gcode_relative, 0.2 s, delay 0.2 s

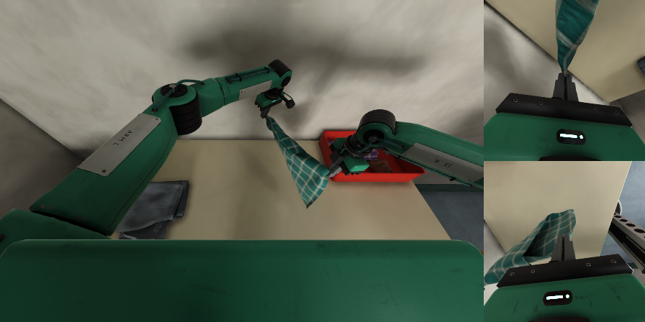R 427 -312 329, -2 10 -99, -99 -14 0, 2. L 740 -104 326, 17 12 -98, -56 83 0, 3. Base. Head 0 54. Camera 129 -3 820, 58 0 -82, 0 -100 0

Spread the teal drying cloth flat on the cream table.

T1 G91 G1 X0.1 Y1.4 Z7.9 A0.0 B0.0 C0.0 S1.8
T2 G91 G1 X-0.3 Y0.5 Z-2.2 A-0.7 B0.8 C0.0 S1.9
